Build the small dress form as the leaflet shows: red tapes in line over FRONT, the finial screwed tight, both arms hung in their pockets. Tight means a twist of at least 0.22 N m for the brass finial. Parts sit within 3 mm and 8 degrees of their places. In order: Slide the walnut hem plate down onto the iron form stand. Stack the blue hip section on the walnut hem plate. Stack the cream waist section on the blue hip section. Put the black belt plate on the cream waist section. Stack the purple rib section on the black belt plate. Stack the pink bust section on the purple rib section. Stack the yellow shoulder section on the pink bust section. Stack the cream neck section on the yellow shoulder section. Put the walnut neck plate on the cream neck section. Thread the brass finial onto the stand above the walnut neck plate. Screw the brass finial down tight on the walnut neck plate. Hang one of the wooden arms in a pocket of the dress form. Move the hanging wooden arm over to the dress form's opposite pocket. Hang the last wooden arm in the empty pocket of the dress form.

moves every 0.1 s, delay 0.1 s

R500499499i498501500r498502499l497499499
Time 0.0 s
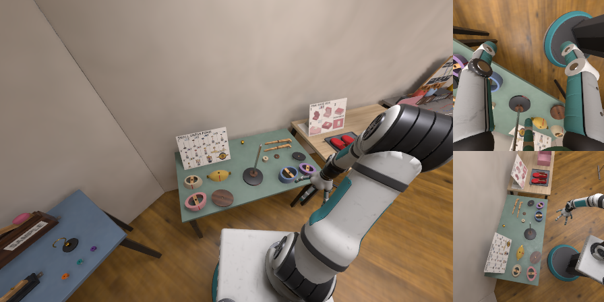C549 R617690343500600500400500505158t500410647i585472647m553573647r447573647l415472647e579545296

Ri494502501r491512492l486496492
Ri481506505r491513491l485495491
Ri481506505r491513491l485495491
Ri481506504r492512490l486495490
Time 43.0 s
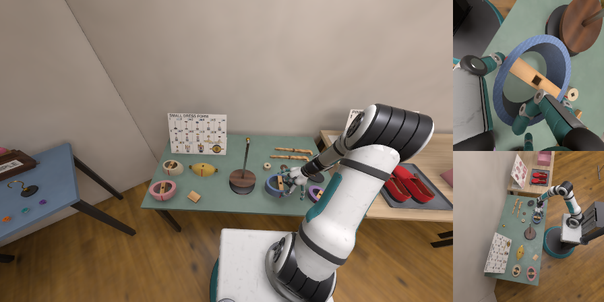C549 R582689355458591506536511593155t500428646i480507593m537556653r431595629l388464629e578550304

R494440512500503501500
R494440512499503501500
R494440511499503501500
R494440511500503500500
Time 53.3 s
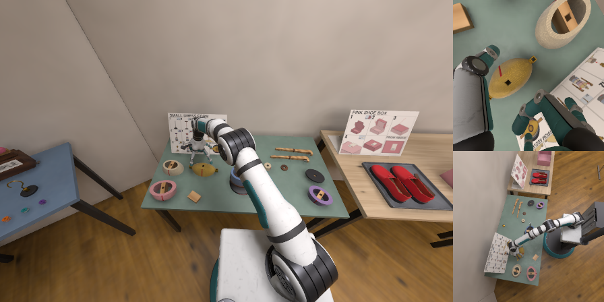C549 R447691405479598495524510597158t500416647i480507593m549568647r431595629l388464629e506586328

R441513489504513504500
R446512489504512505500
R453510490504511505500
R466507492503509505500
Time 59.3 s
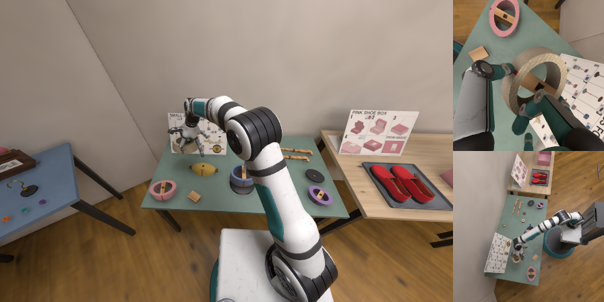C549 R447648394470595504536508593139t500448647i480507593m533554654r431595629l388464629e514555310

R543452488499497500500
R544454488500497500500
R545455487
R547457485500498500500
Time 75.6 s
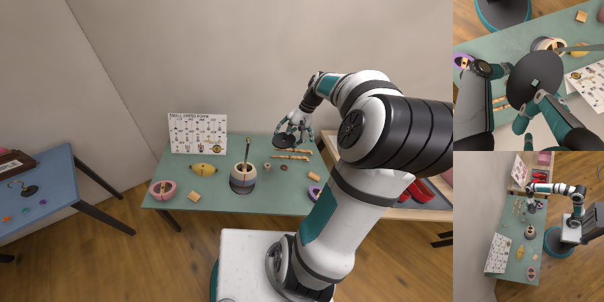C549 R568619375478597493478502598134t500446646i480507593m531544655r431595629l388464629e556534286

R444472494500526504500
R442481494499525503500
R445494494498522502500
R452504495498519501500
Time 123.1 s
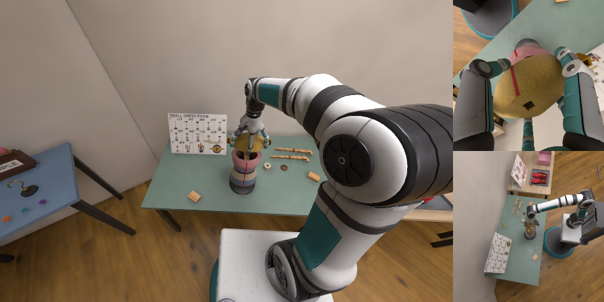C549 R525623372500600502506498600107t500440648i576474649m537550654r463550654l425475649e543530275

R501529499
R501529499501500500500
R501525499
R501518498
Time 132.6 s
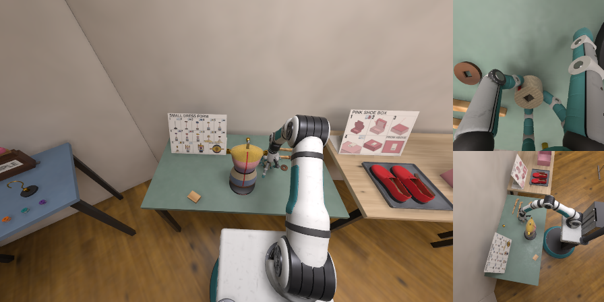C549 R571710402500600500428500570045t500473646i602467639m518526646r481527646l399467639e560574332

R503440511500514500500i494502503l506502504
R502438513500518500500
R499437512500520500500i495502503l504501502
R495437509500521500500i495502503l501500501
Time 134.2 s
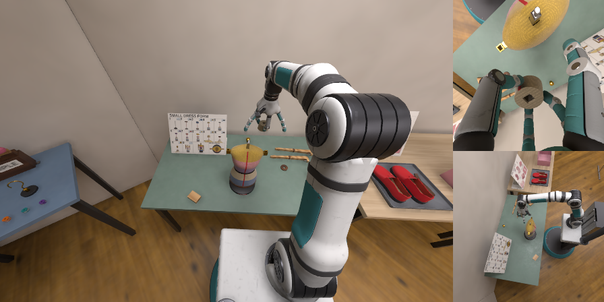C549 R543616392500600501503499600045t500473645i589471645m518526646r481527646l407470643e546535291

R464489459l502500501
R471498466499500500500
R481502477
R490503487
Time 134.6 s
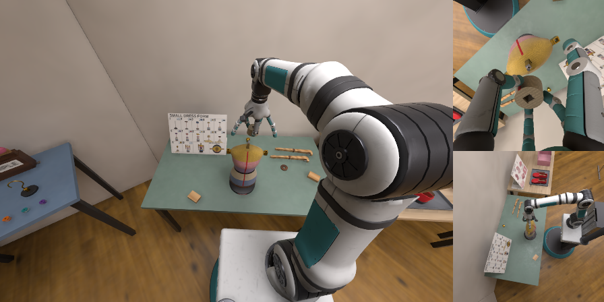C549 R528610376500600502505498600045t500473645i590471645m518526646r481527646l409470644e544530276

R496503493
R499501497499500501500
hold
R501499499
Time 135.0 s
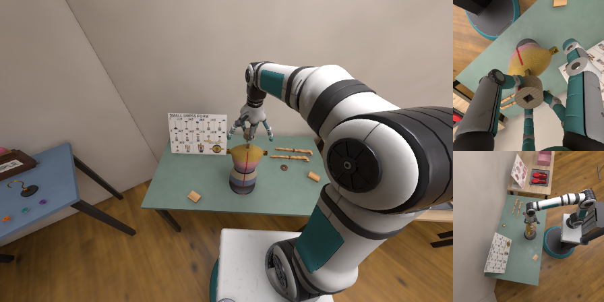C549 R525611372500600501505499600045t500473645i590471645m518526646r481527646l409470645e544530273

hold
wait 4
R502499498
hold
hold
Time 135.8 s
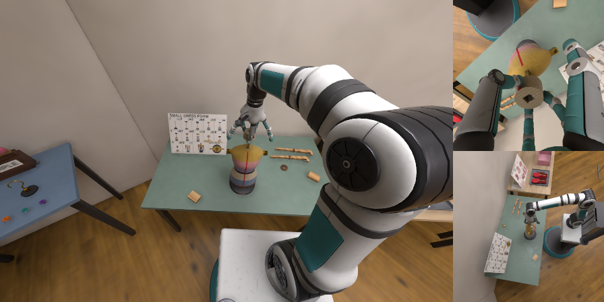C549 R525611372499600500505500600045t500473645i590471645m518526646r481527646l409470645e544530273

hold
R502505498501501499500
R502510498501503499500
R501512498501502499500
R501511498
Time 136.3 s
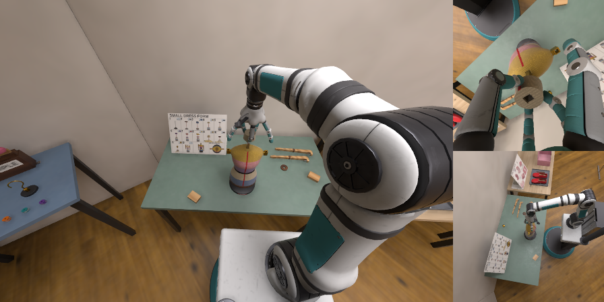C549 R525614372500600501507499600045t500473645i590471645m518526646r481527646l409470645e544530273

R501510498
R501510499t500528484m481477485r517475484
R501510499
R501510499
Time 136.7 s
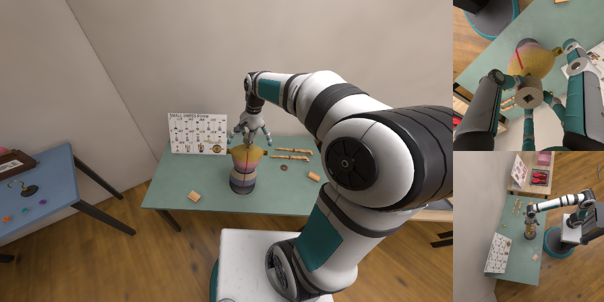C549 R525619372501600501507498600045t500473645i590471645m518526646r481527646l409470645e543530274

R502510499
R502511499
R502512499
R502513498
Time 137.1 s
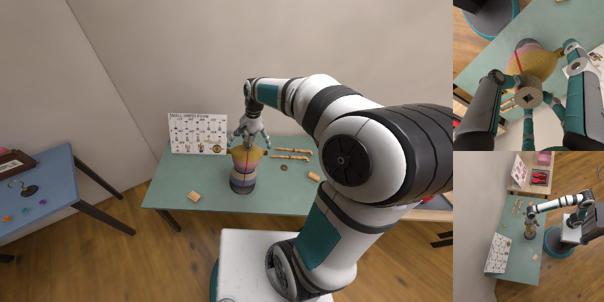C549 R525623372501600501507498600045t500473646i590471645m518526646r481526646l409470645e543530275

R502513498
R501511499
R501506499
hold
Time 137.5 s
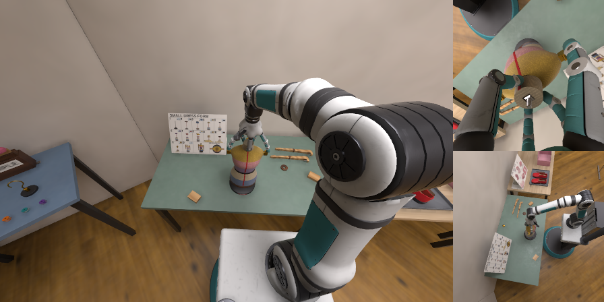C549 R525629372501600501507499600045t500473646i590471645m518526646r481526646l409470645e543531277

Rr519476483
R502500499500501500500
hold
hold
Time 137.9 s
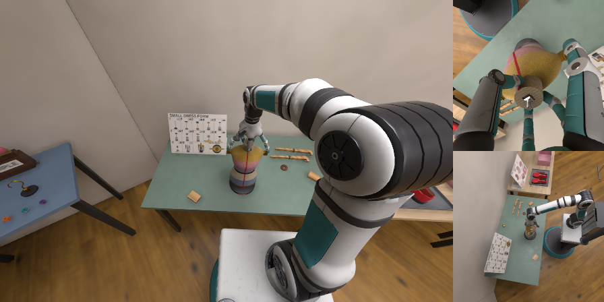C549 R525629372501600501508498600045t500473646i590471645m518526646r481526646l409470645e543531277

Rt500524486m484481488r516479487
Rt500515493i503499498m490489495r509488494l497499498
Rt500491504i511496494m504508504r496506504l489497494
Rt500458506i516495490m520528506r480528506l484495489
Rt500443502i514496491m532543501r474536503l484495488
R501500499i512496491m528537497r476533499
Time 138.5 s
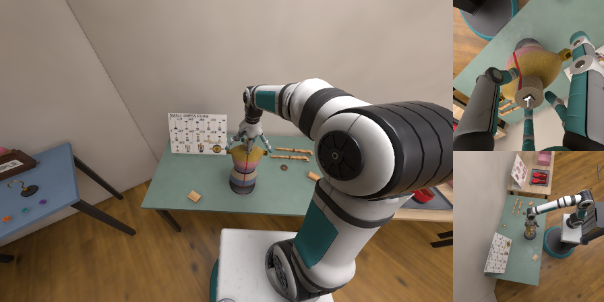C549 R525629372501600501508499600087t500447653i601467638m529542652r470542652l396466637e543531277

Rt500477495i509497493m518523494r484522495l492497493
Rt500490496i506498495r490514495l494498495
Rt500493498l493498494
Rl497499497
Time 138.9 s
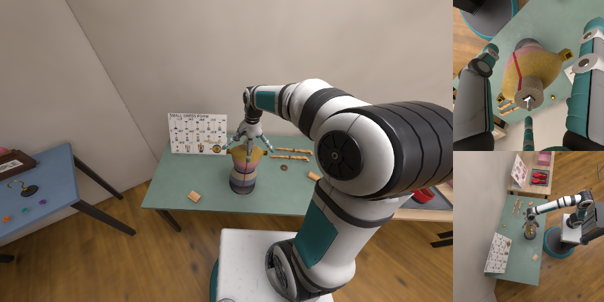C549 R525630372501600501508498600158t500412647i612464630m552572647r449571648l390464632e543531277

hold
R501495499t500509500m498498500r502497500
R501487499t500513500m496495500r504494500
R501476499t500511499m495493500r505492500
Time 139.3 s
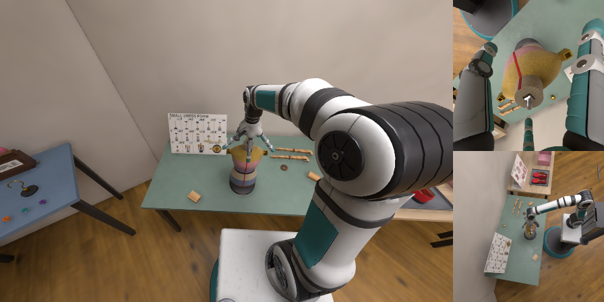C549 R525628372501600501508499600158t500414647i611464631m552571647r449571647l390464632e543531277

R501465498t500508500m494492500r506492500
R505462501499501501500t500506500m494492500r506492500
R514469506498503502500t500505500m494491500r506491500
R526482513496506504500t500505500m494491500r506491500
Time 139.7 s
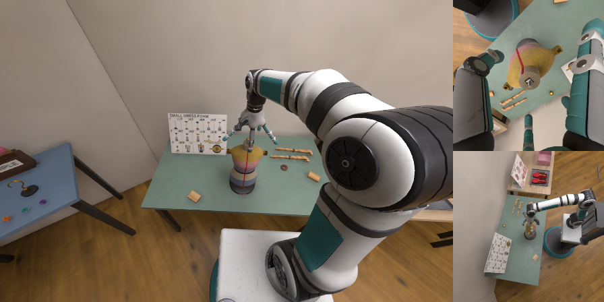C549 R526615373500600501509499600133t500426647i611464631m544561647r456560647l390464632e544530274

R538497520494509507500t500505500m494491500r506491500
R546511525493510508500t500506500m494492500r507491500
R548521526494509508500t500507500m493491500r507491500
R547528525496507507500t500508500m493491500r507491500
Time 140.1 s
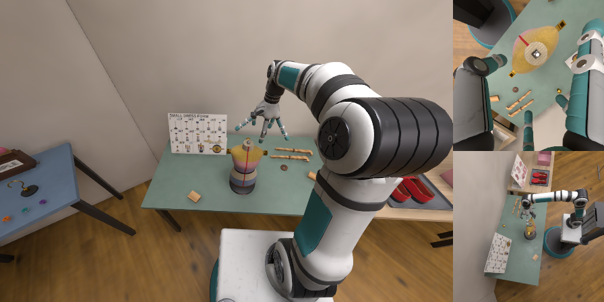C549 R542615381490599492521510597111t500432647i611464631m537550647r464549647l390464632e547533284

R545533524497505506500t500508500m493491500r507490500
R543537521498503505500t500508500m493491500r507490500
R540541519500501503500t500508500m493491498r507490496
R537544516502499502500t500509500m493491494r507490492
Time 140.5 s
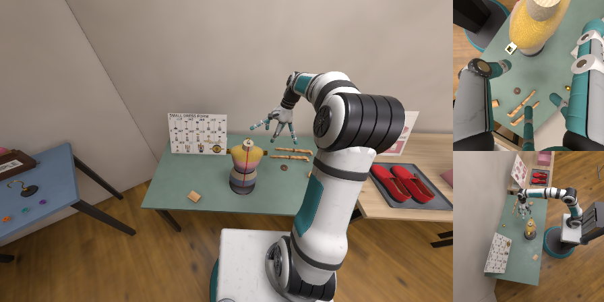C549 R560630391480597489526517595086t500443647i611464631m529540647r472538647l390464632e554540300

R534547514503496501500t500510500m493491490r504495494
R532549512503494499500t500510499m497495494r503496494
R530550510504493497500t500510494m498497495
R529551507504491496500t500511490
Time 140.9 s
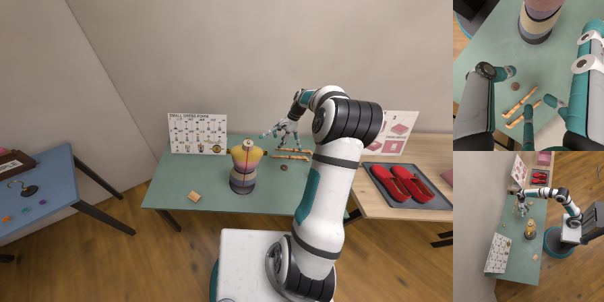C549 R575651397480597490520514597063t500455646i611464631m521530638r479529638l390464632e561550311

R527552505504489496500t500505499m498497498r502498498
R526553505505488495500t500509499i499500501m495493496r505493496l500500499
R526553504505487494500t500501497i502499498m501500500r499500500l497499497
R525553503505486494500t500503497i501499499m500499500r500499500l498499498
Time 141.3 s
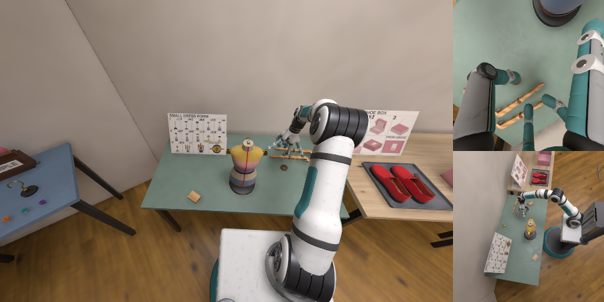C549 R586674400487599493505508600048t500466641i611464631m518525635r482525635l391465633e567559320

R525553503505485494500t500498497i502499498m503504502r497504502
R524551502505485494500i501500499l496499496
R521546502504486495500
R517537501504489496500
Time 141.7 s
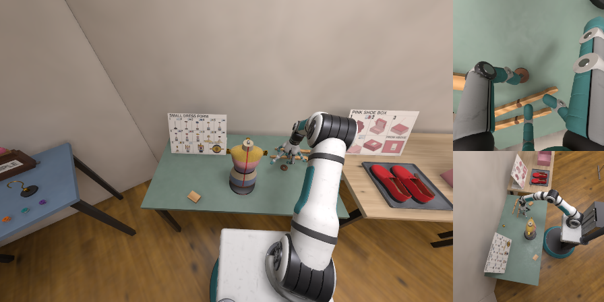C549 R597697402495600497484502599054t500465637i612463630m521528636r479528637l390464632e572570327

R512526500503492496500
R507515500502495497500
R503506500
hold
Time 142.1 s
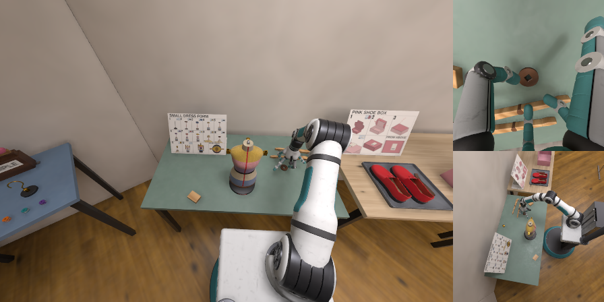C549 R602707402500600500473500596055t500465637i613463629m521529637r479529637l390464631e575577330

hold
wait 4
R498499500
hold
hold
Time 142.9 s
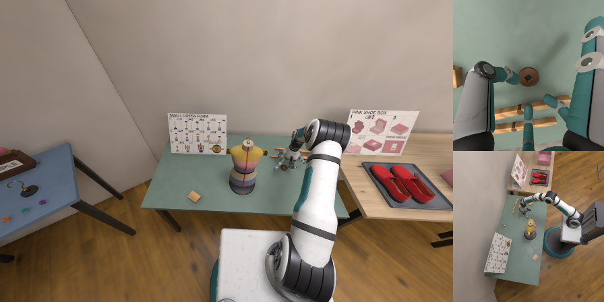C549 R602707403500600500473500596055t500465637i613463629m521529637r479529637l390464631e575578330

hold
R500504498500499500500
R500509498
R501512498
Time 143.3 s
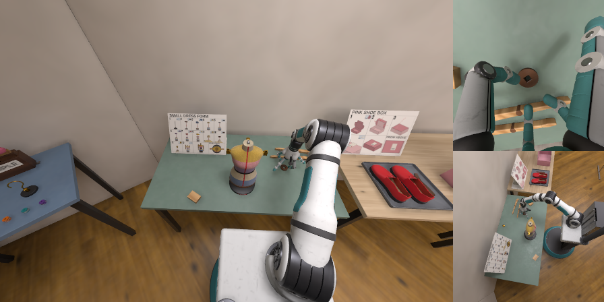C549 R602709402500600500472500596055t500465637i613463629m521529637r479529637l390464631e575579331

R501512498501499500500
R500512498
R500511499
R500511499
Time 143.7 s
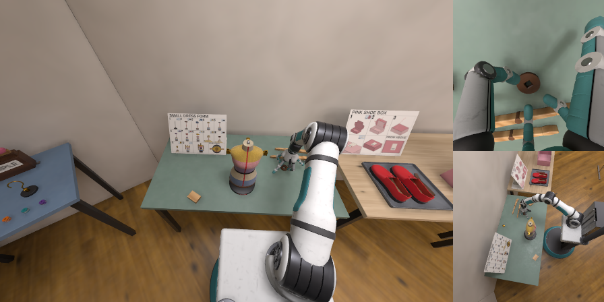C549 R602714402500600501472499596055t500465637i613463629m521529637r479529637l390464631e575581331

R500512499
R500511499
R500511499500500500500
R500510499
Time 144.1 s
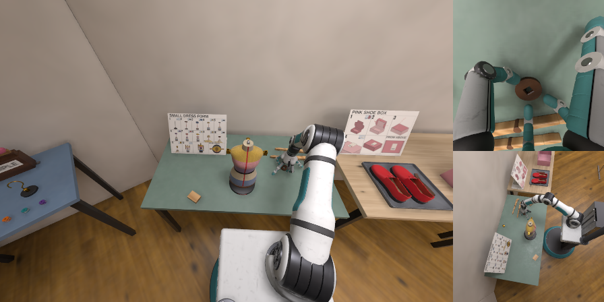C549 R602719402500600500472500596055t500465637i613463629m521529637r479529637l390464631e576585333

R500508500
R500505499t500500499
hold
hold
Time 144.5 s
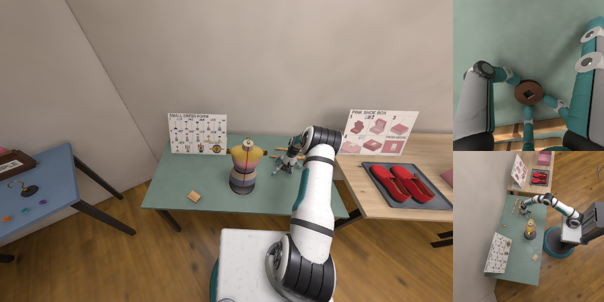C549 R602721403500600501472499596054t500465635i613463629m521528636r479528636l390464631e576587334

Rt500499502
Rt500501499m498499498r501499498l498499498
Rt500505497m496496496r503496496
Rm497496497r503496497
Rm497496498r503496498
R499500499t500498503m500499500r501500500
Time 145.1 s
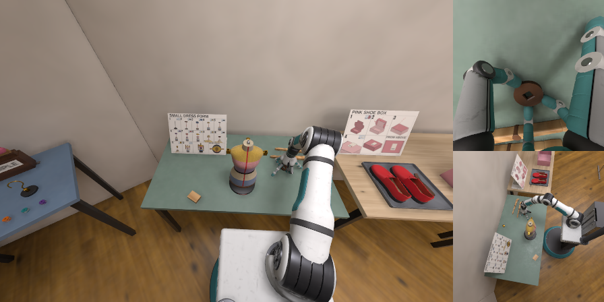C549 R602722402500600500472500596048t500468633i613463629m519526633r481526633l389464631e576588334

Rt500501501i497501503m499499499r501499499l500500499
Rt500503501i494502505m498498499r502498499l504501503
Rt500503500i494502505l506502505
R499499499t500504497i494502505m497496498r503496498l505502504
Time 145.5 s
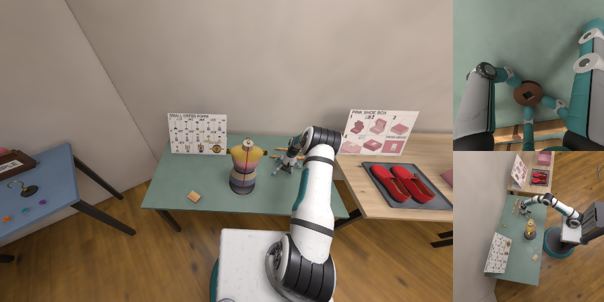C549 R602722402500600500472500596047t500468634i610464632m518525633r482525633l392465634e576588334

R499492499t500504497i494502505l504502503
R499481498i494502505l504501503
R498465498500498500500i494502504r502497498
R495452498500496500500i495502504l499500499
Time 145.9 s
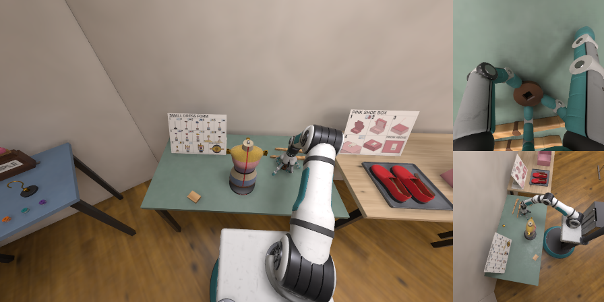C549 R602719402500600500472500596046t500469633i603467638m518525633r482525633l401468640e576585333

R489444496500492501500
R484440494499489501500i496501502
R481439492499487500500i500499500l497499498
R480440491499486500500
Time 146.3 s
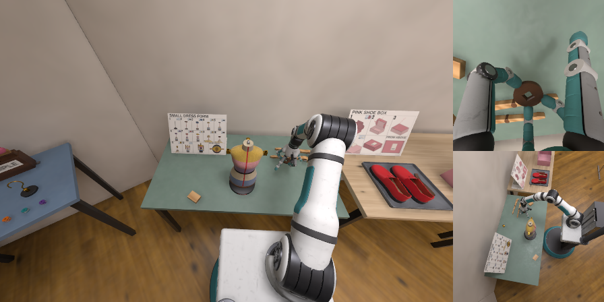C549 R597696401500600501461499592046t500469633i598468641m518525633r482525633l404469643e571569326

R478441490499485500500
R478441489499485500500
R476441489500484500500
R475442488500485500500
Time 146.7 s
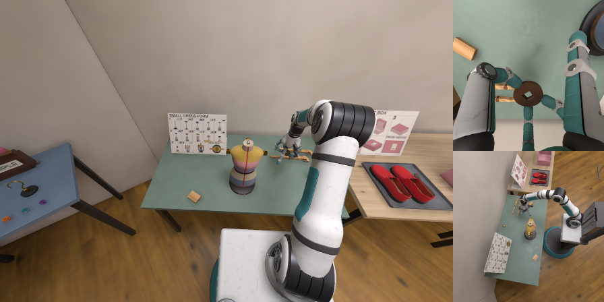C549 R588671397501600500443500582046t500469633i599467641m518525633r482525633l402468641e564553314

R473443487499485500500
R471445487499485500500
R468446486500485501500
R466448485500486501500
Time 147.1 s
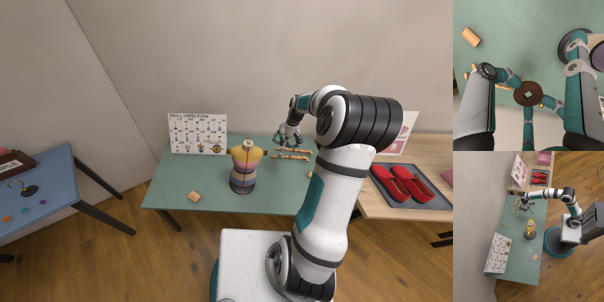C549 R575644391501600501424500565046t500469633i599467640m518525633r482525633l402468641e555539297

R464450484500486501500
R461453483500486500500
R457457482500485501500
R454462480500484501500
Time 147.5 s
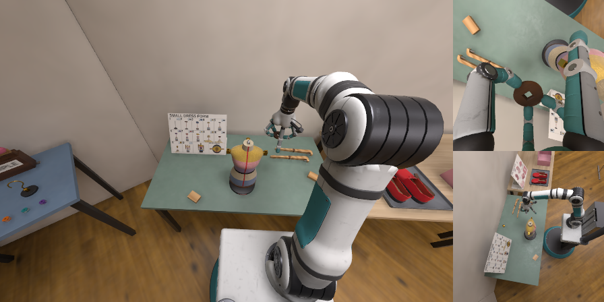C549 R561626385501600502413500550046t500469633i599467640m518525633r482525633l402468641e550534287

R450470478500483501500
R448478478500482501500
R450493480500482501500
R456505482499483500500
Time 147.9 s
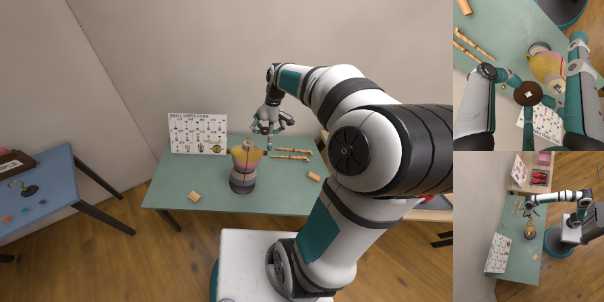C549 R540613377500600502404499527046t500469633i599467640m518525633r482525633l402468641e546530276

R469511487499487500500
R482510492499492500500
R492507496499496500500
R498503498
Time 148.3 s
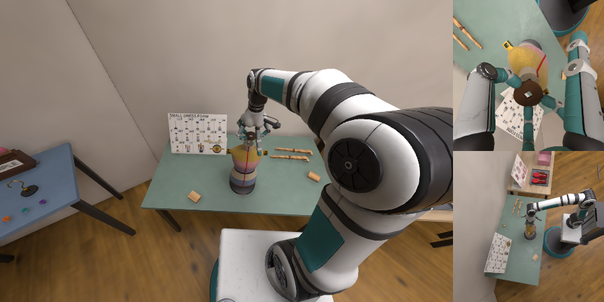C549 R525617371500600501400500507046t500469633i599467640m518525633r482525633l402468641e544530273

R500500499500499501500
hold
R501499499
hold
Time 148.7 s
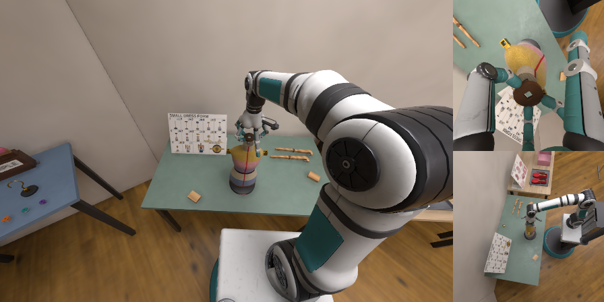C549 R525617371500600501400500506046t500469633i599467640m518525633r482525633l402468641e544530273

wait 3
R503499498
hold
Rt500504497r501497499
hold
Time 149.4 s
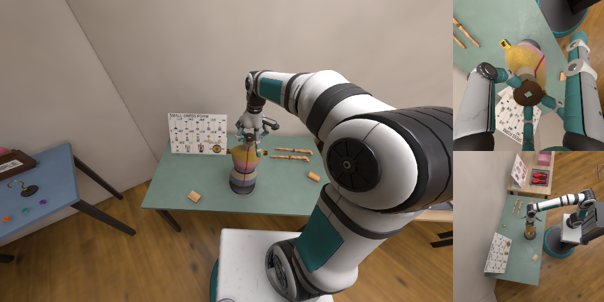C549 R525617371500600501400500506046t500469633i599467640m518525633r482525633l402468641e544530273

hold
R501504501
R501509503499500500500
R501511503
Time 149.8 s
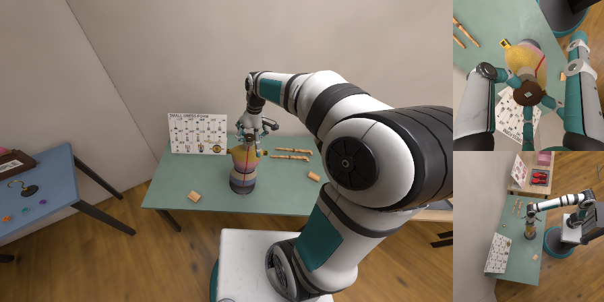C549 R525618372500600501400500506046t500469632i599467640m518525633r481524633l402468641e544530274

R501509501
R501508499
R501508499
R501508499
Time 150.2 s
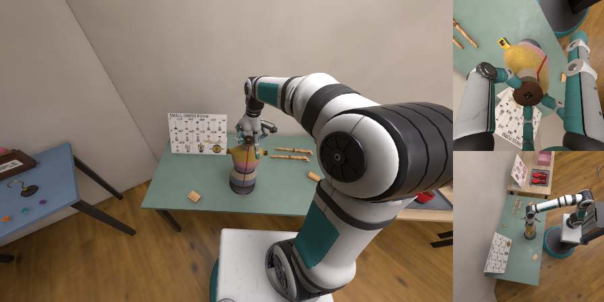C549 R525623372500600500400500506046t500469632i599467640m518525633r481524633l402468641e543531276

R502507499
R502506499
R501505499
R501503498
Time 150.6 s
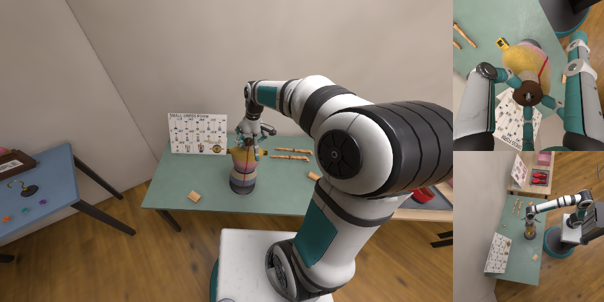C549 R525626373500600500400500506046t500469632i599467640m518525633r481524633l402468641e543531278

hold
hold
Rt500504499r503498499
Rm498497499
